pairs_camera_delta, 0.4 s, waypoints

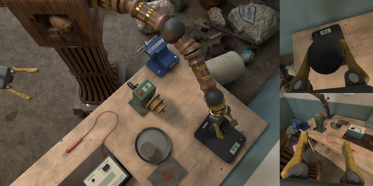R -435 -36 826, 94 23 24, -23 97 -5, 100. L 386 159 920, 46 69 56, -70 67 -25, 72. Camera 1057, 0 -34 -94

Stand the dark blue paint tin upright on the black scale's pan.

R: position x=+0 y=+0 z=+0 rotation rx=+0.0 ry=+0.1 rz=+0.1 | L: position x=+1 y=+10 z=+28 grip=-9
